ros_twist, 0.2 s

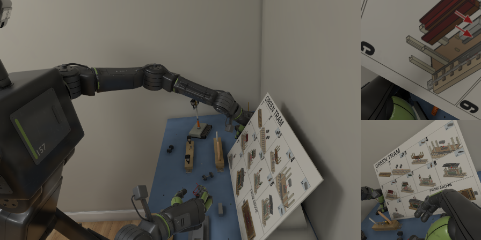R 462 -8 130, -5 94 -35, 100 5 0, 30, tips 15 24 124, 24 69 125, 6 69 126, -10 40 66, -21 39 59. L 658 389 36, 0 34 -94, -100 2 0, 71, tips 15 12 123, 15 -106 124, 6 -43 74, -10 -40 66, -21 -39 59. Base. Camera 571 -480 635, -20 85 -49, 98 14 -14

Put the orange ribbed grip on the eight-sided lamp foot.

right_twist: {linear: {x: 0.000, y: 0.000, z: 0.000}, angular: {x: 0.00, y: 0.00, z: 0.00}}
right_gripper: {position: 0.030}
right_thumb: {thumb_x: 0.000, thumb_y: 0.000, thumb_z: 0.000}
right_index: {index_x: 0.000, index_y: 0.000, index_z: 0.000}
right_middle: {middle_x: 0.000, middle_y: 0.000, middle_z: 0.000}
right_ring: {ring_x: 0.000, ring_y: 0.000, ring_z: 0.000}
right_little: {little_x: 0.000, little_y: 0.000, little_z: 0.000}
left_twist: {linear: {x: -0.001, y: 0.004, z: -0.005}, angular: {x: -0.02, y: -0.01, z: 0.13}}
left_gripper: {position: 0.048}
left_thumb: {thumb_x: 0.000, thumb_y: -0.049, thumb_z: -0.006}
left_index: {index_x: 0.000, index_y: 0.054, index_z: -0.014}
left_middle: {middle_x: 0.000, middle_y: 0.000, middle_z: 0.000}
left_ring: {ring_x: 0.000, ring_y: 0.000, ring_z: 0.000}
left_little: {little_x: 0.000, little_y: 0.000, little_z: 0.000}
cmd_vel: {linear: {x: 0.000, y: 0.000}, angular: {z: 0.00}}
